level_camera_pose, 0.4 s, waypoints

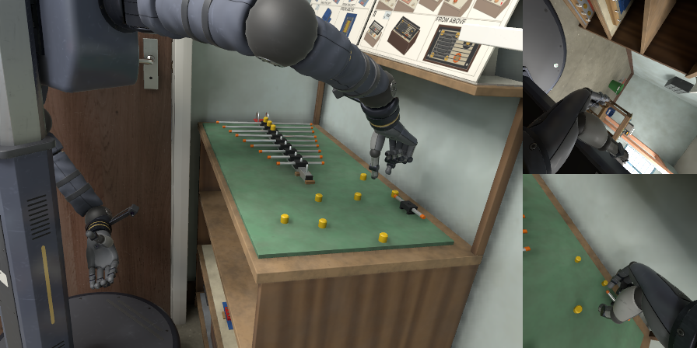R 302 332 875, 0 100 0, 78 0 63, 21, tips 15 21 124, 15 72 125, 7 44 74, -10 40 66, -21 39 59. L -332 596 841, 7 -48 -87, -47 -79 40, 96, tips 15 12 123, 21 -106 124, 4 -106 125, -13 -107 122, -28 -104 102. Base. Camera 1217, 3 38 92, 100 -9 0
R575583469500600500578500563021t500500500i500500500m500500500r500500500l500500500 L417649460507452413453421540096t500500500i500500500m500500500r500500500l500500500 B500500500

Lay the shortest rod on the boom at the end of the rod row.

R587584460500600501592500538021t500499500
